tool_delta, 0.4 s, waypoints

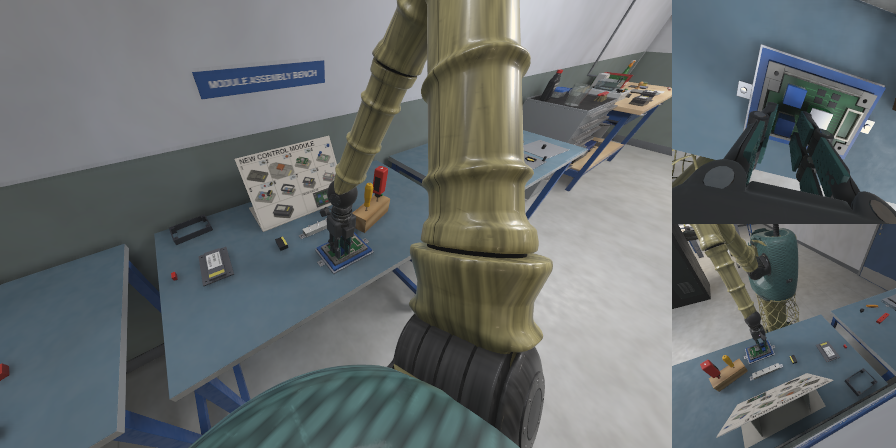R 15 604 542, -1 100 -1, 84 2 55, 28. Base. Head -43 42. Camera 1514, 0 67 74, 100 0 0

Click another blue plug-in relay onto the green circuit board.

R511483470500500500518 B500500500 E501500
